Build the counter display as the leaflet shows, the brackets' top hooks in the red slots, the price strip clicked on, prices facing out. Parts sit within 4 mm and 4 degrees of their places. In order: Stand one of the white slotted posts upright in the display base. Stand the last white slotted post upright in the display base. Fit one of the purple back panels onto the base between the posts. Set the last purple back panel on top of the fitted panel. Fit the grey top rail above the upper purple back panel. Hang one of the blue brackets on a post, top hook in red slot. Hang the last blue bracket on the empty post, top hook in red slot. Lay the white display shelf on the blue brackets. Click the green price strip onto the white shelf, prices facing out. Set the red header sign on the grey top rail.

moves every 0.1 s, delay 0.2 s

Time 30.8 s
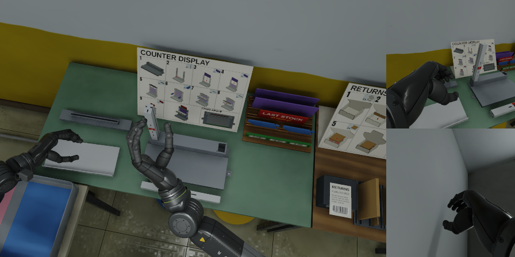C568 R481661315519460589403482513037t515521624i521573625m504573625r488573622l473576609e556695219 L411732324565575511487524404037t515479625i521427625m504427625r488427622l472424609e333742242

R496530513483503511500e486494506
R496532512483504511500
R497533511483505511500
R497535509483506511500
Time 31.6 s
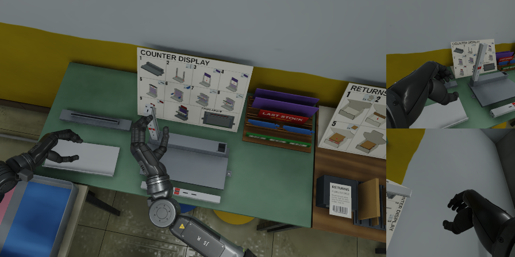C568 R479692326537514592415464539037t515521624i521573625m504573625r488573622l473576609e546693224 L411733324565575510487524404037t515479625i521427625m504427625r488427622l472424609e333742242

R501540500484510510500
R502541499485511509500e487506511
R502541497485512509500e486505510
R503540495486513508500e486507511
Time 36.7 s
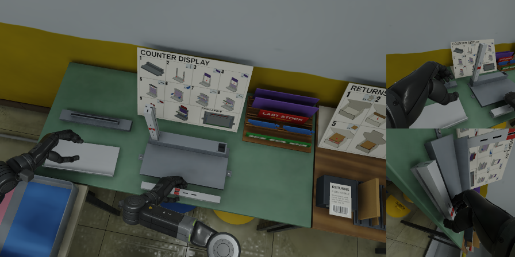C568 R490787298563576487519501598024t515529624i521567626m504567625r488573622l473576609e527736248 L411733323565575511487524404037t515479625i521427625m504427625r488427622l472424609e333742242

Rt502518496i500487497m500487497
Rt503526493m501486495
Rt504533489m501487493
Rt504534488m501490494
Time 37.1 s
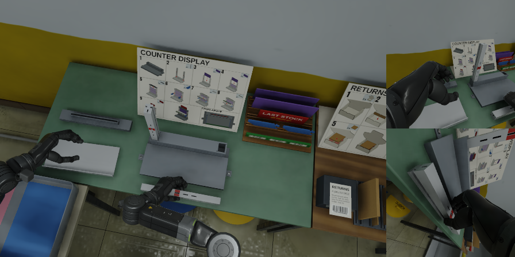C568 R490787298563576487519501598018t514529626i522562627m504562627r488573622l473576609e527736248 L411733323565575511487524404037t515479625i521427625m504427625r488427622l472424609e333742242

Rt503536488m501492495
hold
hold
R501492499
R501485500
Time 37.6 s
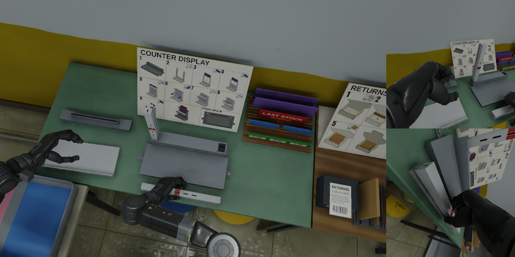C568 R490787298563576487520501598018t514533626i522566627m504566627r488573622l473576609e527736248 L411733323565575511487524404037t515479625i521427625m504427625r488427622l472424609e333742242

R501478500
R500475499
R500470499
R500468500
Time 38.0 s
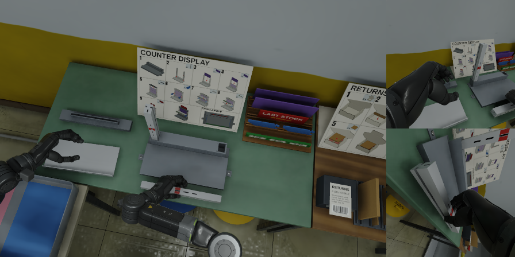C568 R490780298563577487519501598018t515534626i523567628m505568627r488573622l473576609e527732247 L411733324565575510487524404037t515479625i521427625m504427625r488427622l472424609e333742242

R501472501
R501478501
R501487500
R500494499
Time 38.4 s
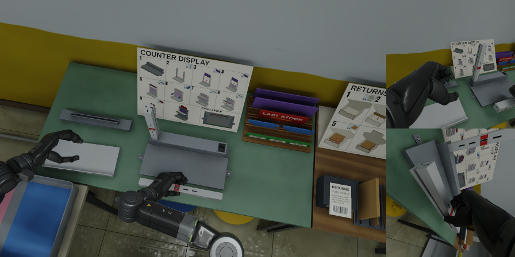C568 R490770299563577487519501598018t515534626i523567628m505568627r488573622l473576609e527727247 L411733323565575511487524404037t515479625i521427625m504427625r488427622l472424609e333742242

hold
hold
hold
Re496495500
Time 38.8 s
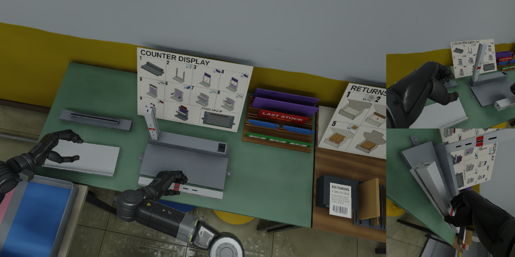C568 R490769299563577487519501598018t515534626i523567628m505568627r488573622l473576609e527727247 L411733323565575511487524404037t515479625i521427625m504427625r488427622l472424609e333742242

Re495485498
Re493473495
Re492469493
Re488468492
